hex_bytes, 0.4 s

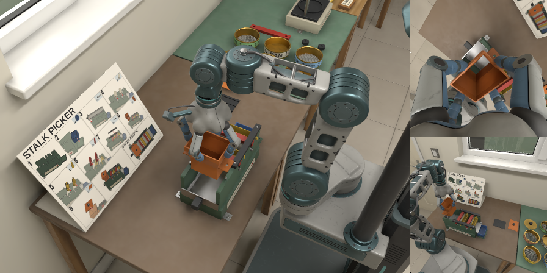R 8 854 716, 0 100 0, 48 0 88, 70, tips 0 -44 156, 56 0 157, 0 45 156, -56 0 157. Camera 1115, 0 75 66, 100 0 0

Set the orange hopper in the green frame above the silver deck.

80A80786B7FF8007F1A7D8008008007FF80D7FF80080080080080D7FF
